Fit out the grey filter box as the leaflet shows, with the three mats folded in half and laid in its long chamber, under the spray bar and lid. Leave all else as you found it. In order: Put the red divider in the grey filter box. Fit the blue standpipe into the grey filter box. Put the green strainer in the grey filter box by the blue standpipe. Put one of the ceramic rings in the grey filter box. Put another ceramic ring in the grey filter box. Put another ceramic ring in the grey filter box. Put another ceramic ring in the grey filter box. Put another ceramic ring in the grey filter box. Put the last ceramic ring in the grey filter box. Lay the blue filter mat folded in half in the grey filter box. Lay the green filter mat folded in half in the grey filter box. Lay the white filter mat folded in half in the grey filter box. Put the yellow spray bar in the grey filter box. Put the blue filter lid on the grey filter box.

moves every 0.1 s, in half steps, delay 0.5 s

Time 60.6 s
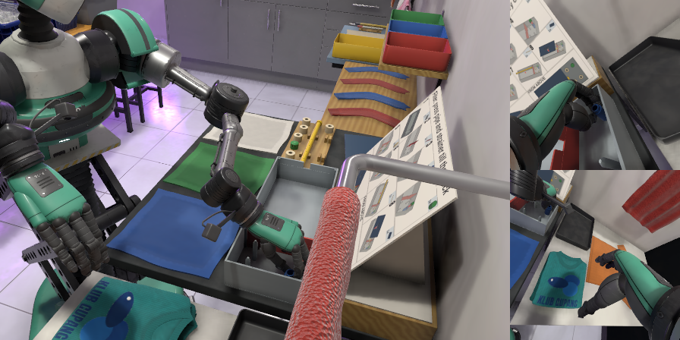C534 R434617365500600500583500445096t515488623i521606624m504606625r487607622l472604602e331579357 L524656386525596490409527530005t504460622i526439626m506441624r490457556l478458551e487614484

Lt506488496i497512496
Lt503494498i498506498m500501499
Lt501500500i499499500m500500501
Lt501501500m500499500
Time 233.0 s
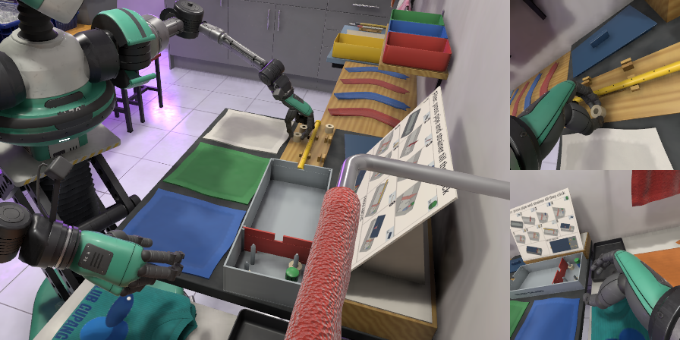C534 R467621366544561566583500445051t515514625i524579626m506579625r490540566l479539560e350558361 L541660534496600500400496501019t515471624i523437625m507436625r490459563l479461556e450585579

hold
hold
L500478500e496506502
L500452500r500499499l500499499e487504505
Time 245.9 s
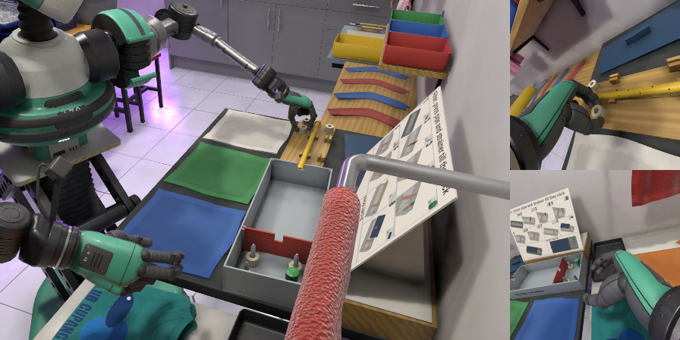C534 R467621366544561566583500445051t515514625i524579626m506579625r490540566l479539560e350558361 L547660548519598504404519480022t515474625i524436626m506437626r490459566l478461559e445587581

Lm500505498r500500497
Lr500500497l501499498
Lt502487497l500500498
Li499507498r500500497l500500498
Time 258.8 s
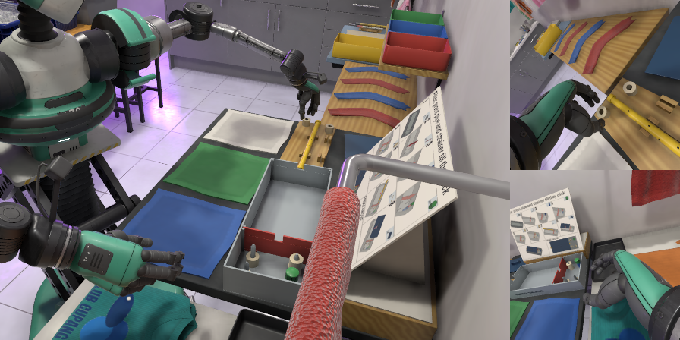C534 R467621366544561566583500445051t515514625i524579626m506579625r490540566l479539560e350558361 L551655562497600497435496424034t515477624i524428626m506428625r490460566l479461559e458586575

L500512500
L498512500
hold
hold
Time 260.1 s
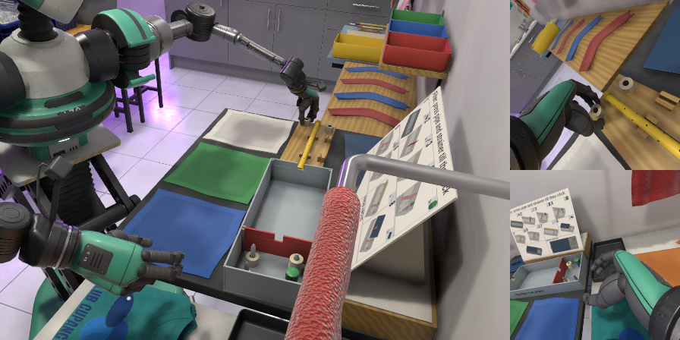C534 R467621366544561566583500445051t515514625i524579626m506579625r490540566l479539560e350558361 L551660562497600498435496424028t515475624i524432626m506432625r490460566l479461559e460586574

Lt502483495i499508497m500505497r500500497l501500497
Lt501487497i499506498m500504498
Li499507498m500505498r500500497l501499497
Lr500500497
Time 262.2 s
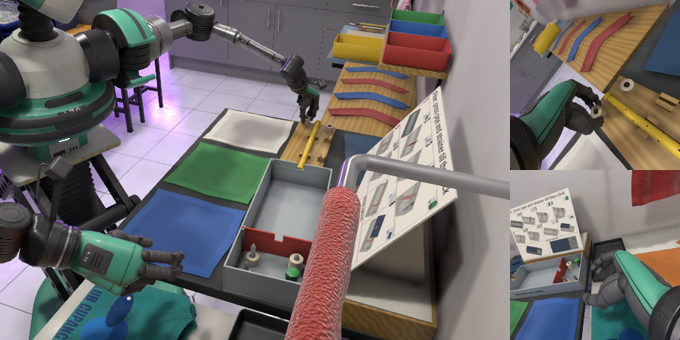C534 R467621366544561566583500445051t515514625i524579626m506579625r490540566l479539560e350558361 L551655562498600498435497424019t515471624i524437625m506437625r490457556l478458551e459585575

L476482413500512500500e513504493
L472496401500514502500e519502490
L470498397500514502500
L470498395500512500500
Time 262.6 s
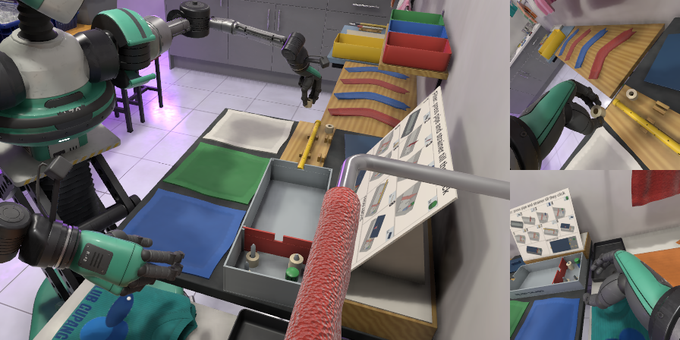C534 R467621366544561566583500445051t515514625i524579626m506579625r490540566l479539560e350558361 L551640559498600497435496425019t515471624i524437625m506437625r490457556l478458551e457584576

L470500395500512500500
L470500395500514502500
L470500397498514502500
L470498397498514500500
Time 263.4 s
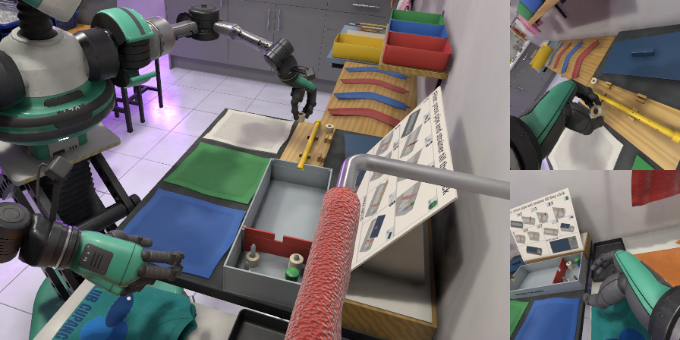C534 R467621366544561566583500445051t515514625i524579626m506579625r490540566l479539560e350558361 L540636520497600498423497437019t515471624i524437625m506437625r490457556l478458551e465585571

L470498397500514500500
L470498395498514500500
L470498395498514500500
L470498397500512500500e544502422
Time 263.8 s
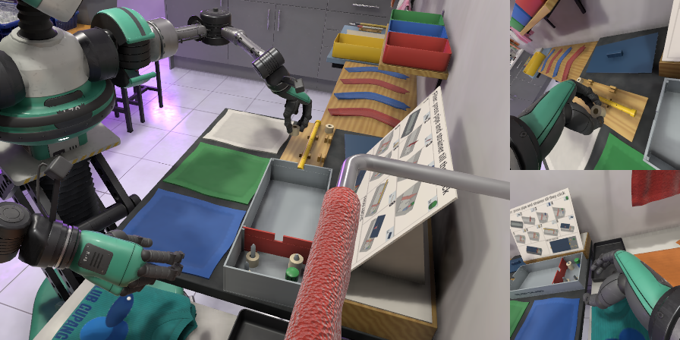C534 R467621366544561566583500445051t515514625i524579626m506579625r490540566l479539560e350558361 L534636499497600498417497444019t515471624i524437625m506437625r490457556l478458551e474586563

L470500397500512500500e540498418
L472498397500514500500
L470498397500514500500
L470496397498514500500
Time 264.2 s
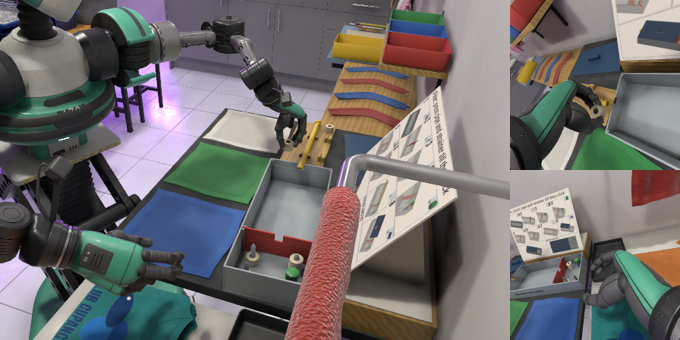C534 R467621366544561566583500445051t515514625i524579626m506579625r490540566l479539560e350558361 L527635477497600498412496453019t515471624i524437625m506437625r490457556l478458551e485588551

L470498397498512500500
L470498397500512500500
L470498397500514500500e505496408
L470500397498514500500e499494409
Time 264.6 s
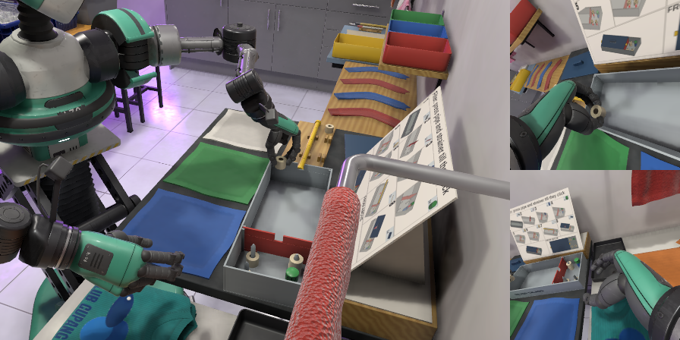C534 R467621366544561566583500445051t515514625i524579626m506579625r490540566l479539560e350558361 L521635456497600499408497461019t515471624i524437625m506437625r490457556l478458551e493589534

L470498397498514500500e491496405
L468498396500514500500e485500406
L470498397500514500500e479498407
L470500397498512500500e473498407
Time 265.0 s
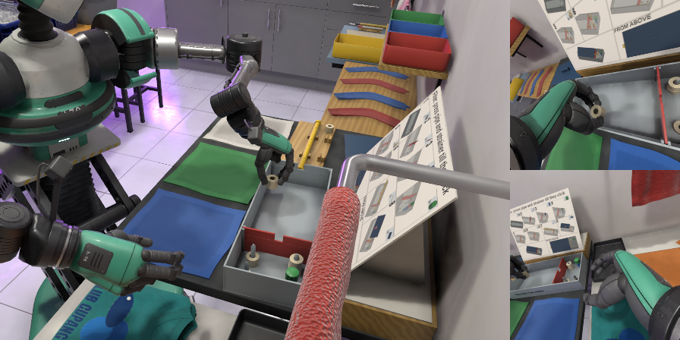C534 R467621366544561566583500445051t515514625i524579626m506579625r490540566l479539560e350558361 L515635435496600500405496469019t515471624i524437625m506437625r490457556l478458551e496590515

L472502399498512498500e468498412
L475516411498512498500e467504424
L481530430498510500500
L488540455
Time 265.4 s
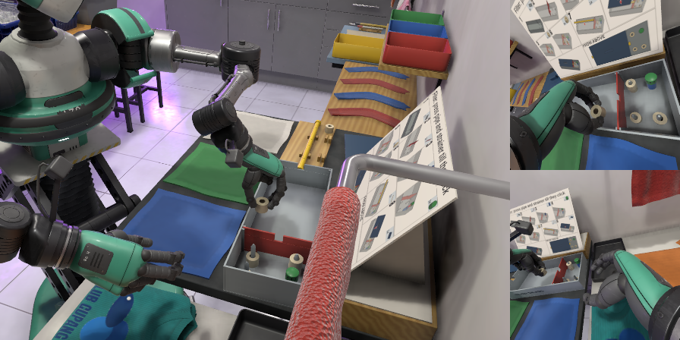C534 R467621366544561566583500445051t515514625i524579626m506579625r490540566l479539560e350558361 L509635413496600500402496479019t515471624i524437625m506437625r490457556l478458551e495589495

L496542478
L501526492
hold
hold
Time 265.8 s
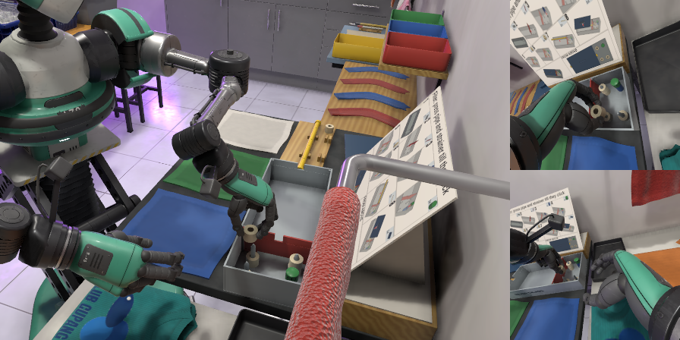C534 R467621366544561566583500445051t515514625i524579626m506579625r490540566l479539560e350558361 L504637394496600500401496487019t515471624i524437625m506437625r490457556l478458551e489589477

L500500502
L500504500
L500508498
L500510496
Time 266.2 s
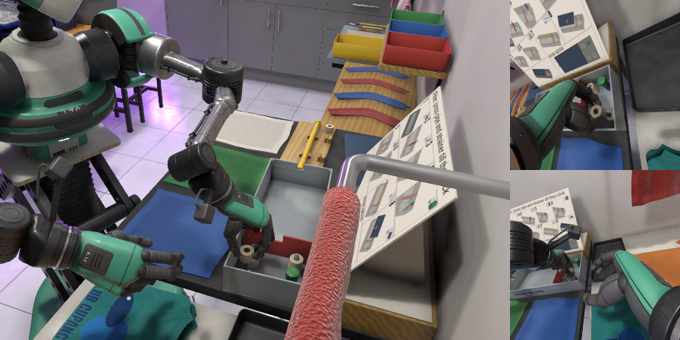C534 R467621366544561566583500445051t515514625i524579626m506579625r490540566l479539560e350558361 L503644389496600500401496488019t515471624i524437625m506437625r490457556l478458551e485592472

L500510498
L500510500
L500510500i498510497m501506498
L500510500
L500510500
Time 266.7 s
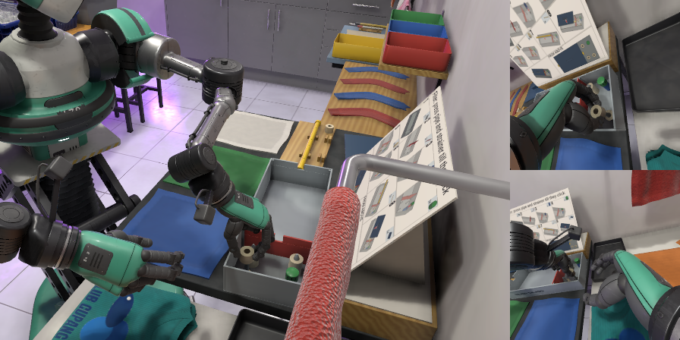C534 R467621366544561566583500445051t515514625i524579626m506579625r490540566l479539560e350558361 L503645389496600499401496488019t515471624i524437625m506437625r490457556l478458551e485593472

L500512500
L500512500
L500510500
L500506500
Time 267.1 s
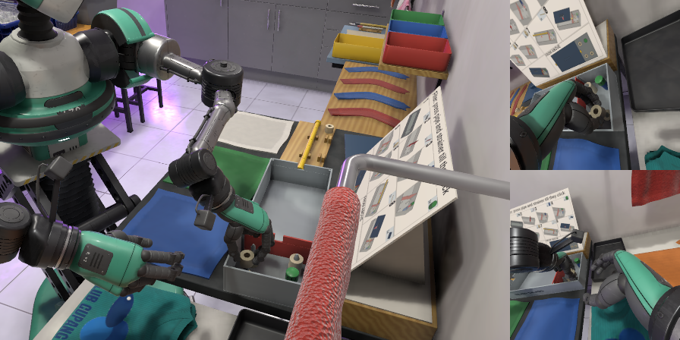C534 R467621366544561566583500445051t515514625i524579626m506579625r490540566l479539560e350558361 L503647389496600500401496488019t515471624i524437625m506437625r490457556l478458551e485594471

hold
hold
hold
Lt501492498i499505499m500503499
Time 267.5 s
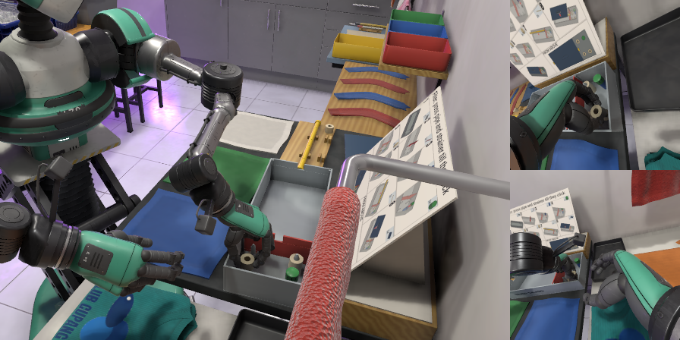C534 R467621366544561566583500445051t515514625i524579626m506579625r490540566l479539560e350558361 L503650389496600500401496488019t515471624i524437625m507437625r490457556l478458551e484595471

Lt501500500i500501500m500501500
Lt500501500i500499500m500499500
Lt500501500i500498500m500498500
Lt500501500i500498500m500497500
Lt500502500i500497500m500497500
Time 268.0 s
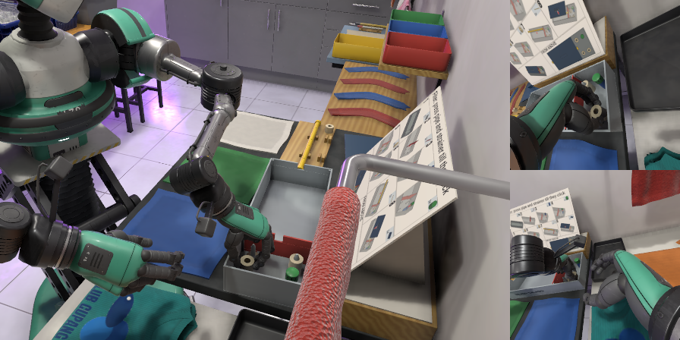C534 R467621366544561566583500445051t515514625i524579626m506579625r490540566l479539560e350558361 L503650389496600500401496488019t515471624i524437625m507437625r490457556l478458551e484595471

hold
Lt500501500i500498500m500498500r500501502l500500502
Lr500502506l500501504
Lr500501504l501503504
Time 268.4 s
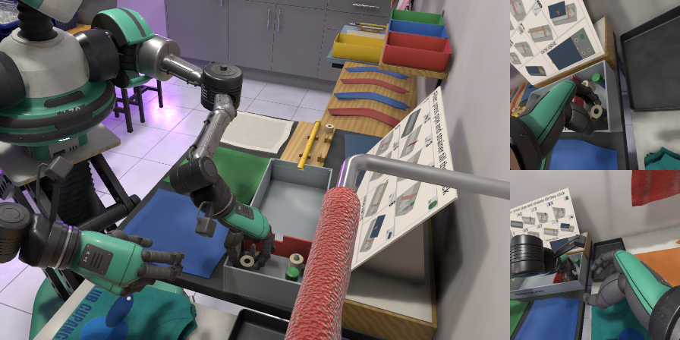C534 R467621366544561566583500445051t515514625i524579626m506579625r490540566l479539560e350558361 L503650389496600500401496488023t515474624i524435626m507435625r490457556l478458551e484595471

Ll501502505
Lr500500502l500500503
L500496500l500500503
L500494500r500500502
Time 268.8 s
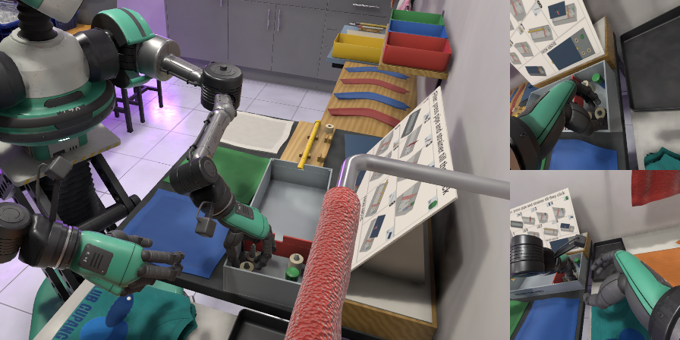C534 R467621366544561566583500445051t515514625i524579626m506579625r490540566l479539560e350558361 L503650389496600500401496488028t515475624i524432626m507432626r490457556l478458551e484595471

L500484500r500500502
L500472502r500500502l500500501
L500470502r500500502
hold
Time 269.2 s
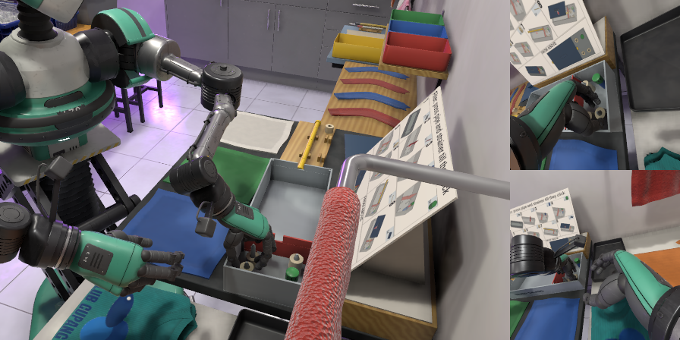C534 R467621366544561566583500445051t515514625i524579626m506579625r490540566l479539560e350558361 L503650389496600500401496488029t514475624i524432626m507431626r490459561l479461557e484595471

Lr500501501
L502500500r500501501l501500500
hold
L500488500t501502500i500497500m499498500e500488498
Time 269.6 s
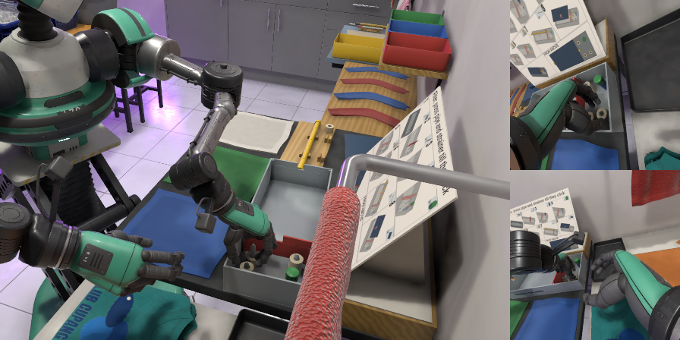C534 R467621366544561566583500445051t515514625i524579626m506579625r490540566l479539560e350558361 L503646389496600499401496488029t514475624i524432626m507431626r490459564l478461559e485594471

L500470502e502478500
L507454515t500502500m500498500
L515450536500496500500
L524460561500494500500
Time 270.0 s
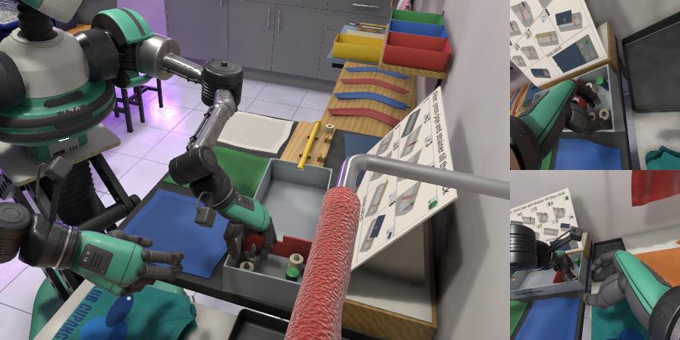C534 R467621366544561566583500445051t515514625i524579626m506579625r490540566l479539560e350558361 L503645389496600500401496488029t514475624i524432626m507431626r490460566l478461559e485594471

L534480582500492500500
L541494594502490500500
L542500599502490500500e530498587
L540500598500490500500e525496591
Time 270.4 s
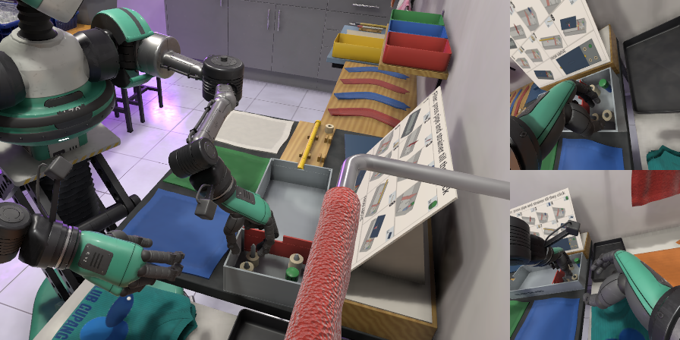C534 R466621366544561566583500445051t515514625i524579626m506579625r490540566l479539560e350558361 L504639390496600499401496488033t515477624i524429626m506429626r490460566l479461559e487589474

L540500600500490500500e519498592
L540500600502490500500e511500588
L540498598502490500500e505500589
L540500598500490502500e499500586
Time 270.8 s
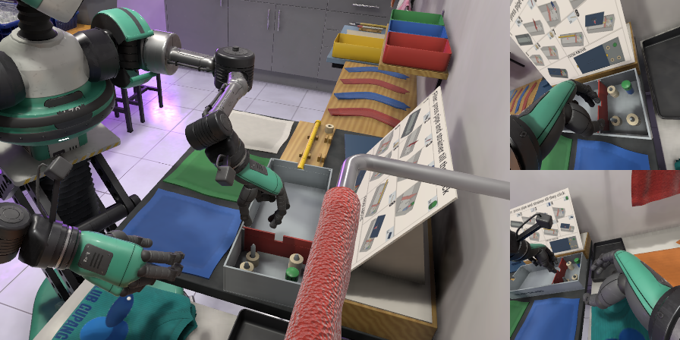C534 R467621366544561566583500445051t515514625i524579626m506579625r490540566l479539560e350558361 L510635405497600499402496483034t515478624i524429626m507429626r490460566l479461559e492589486

L542500599500490502500e495500588
L542500599500490500500e490498585
L540500598502490500500e486500581
L540498598502490500500e480496580
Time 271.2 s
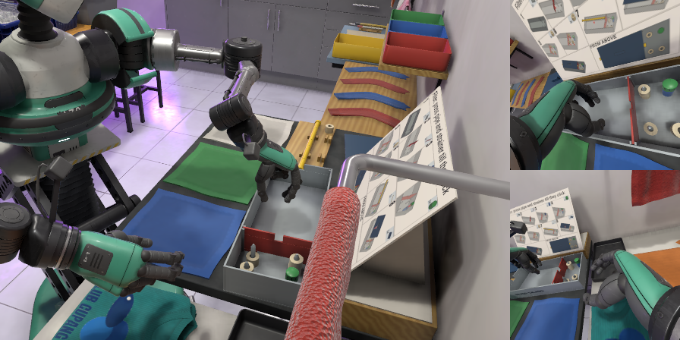C534 R467621366544561566583500445051t515514625i524579626m506579625r490540566l479539560e350558361 L518635425497600499403497476034t515478624i524429626m507429626r490460566l479461559e496589505

L540500598500490500500e476496576
L542498599500490500500
L540502600500490500500
L542500601500490500500
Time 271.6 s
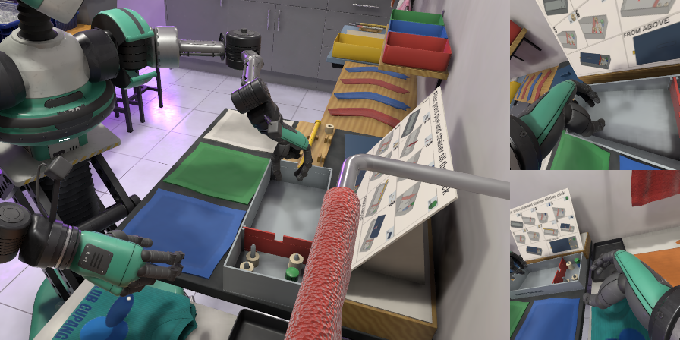C534 R467621366544561566583500445051t515514625i524579626m506579625r490540566l479539560e350558361 L527635445496600498405496469034t515478624i524429626m507429626r490460566l479461559e496589523

L540500598500490500500
L540498598502490500500
L540500598502490500500
L542500599500490500500
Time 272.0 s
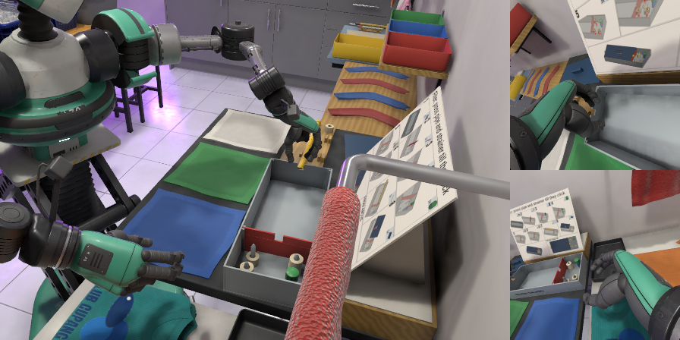C534 R467621366544561566583500445051t515514625i524579626m506579625r490540566l479539560e350558361 L535635465496600498407496463034t515478624i524429626m507429626r490460566l479461559e491588539

L542500599500490498500
L540500600500490498500
L540500600500490500500
L540500598500490500500
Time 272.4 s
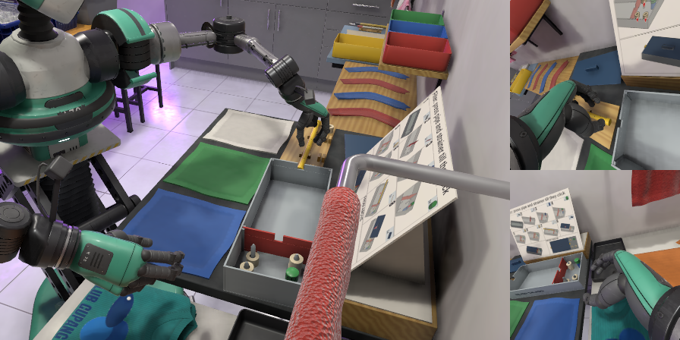C534 R467621366544561566583500445051t515514625i524579626m506579625r490540566l479539560e350558361 L544635486496600498410496456034t515478624i524429626m507429626r490460566l479461559e484588552

L540500598500490500500
L540500598500490498500
L540502598500490498500
L536510598500490498500
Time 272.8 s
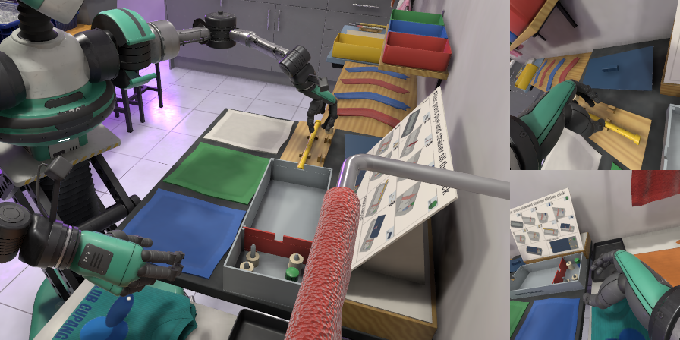C534 R467621366544561566583500445051t515514625i524579626m506579625r490540566l479539560e350558361 L552636506497600498413496450034t515478624i524429626m507429626r490460566l479461559e477587560

L533520594
L524538585502496500500
L517558568
L510566545
